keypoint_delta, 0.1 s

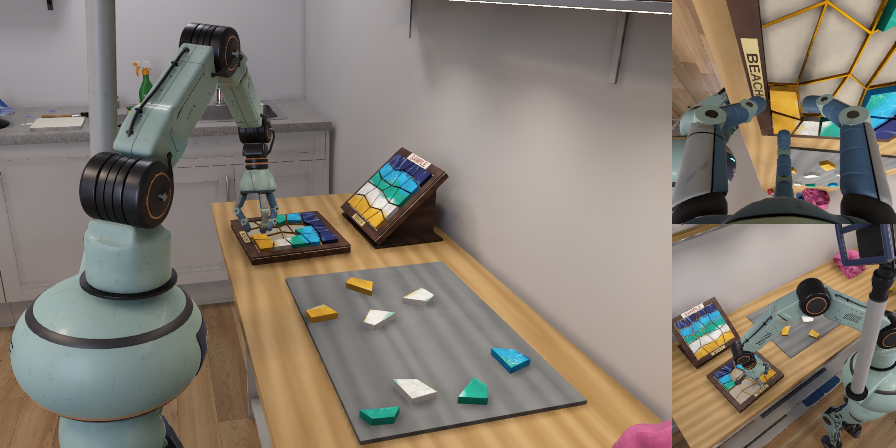R -190 592 1517, 5 96 -27, 99 -9 -14, 48, tips 0 -32 146, 28 16 147, -28 16 147. Base. Camera 654, 1 36 93, 100 -1 0

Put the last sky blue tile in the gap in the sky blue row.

R516486484489500501507501501t500495500i504502500m496503500 B500500500
